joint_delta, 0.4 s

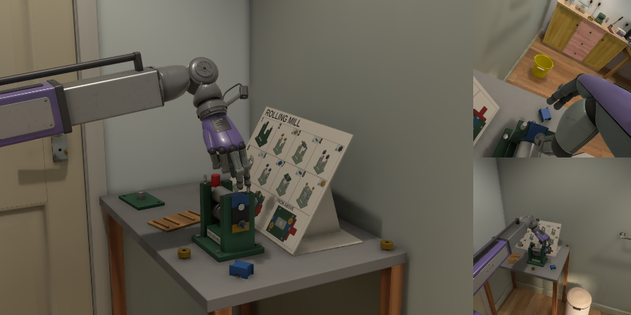R joints -4 98 174 -34 -92 98, 744 -59 183, 19 6 -98, -6 -100 -7, 50, tips 15 15 122, 24 80 123, 7 80 123, -8 31 77, -18 31 68. Torso joints 618. Base. Camera 265 -1266 555, 36 90 -25, 93 -37 -1

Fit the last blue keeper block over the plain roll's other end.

R539482517508422604501t500499500i500500500m500500500r500500500l500501502 B500500500
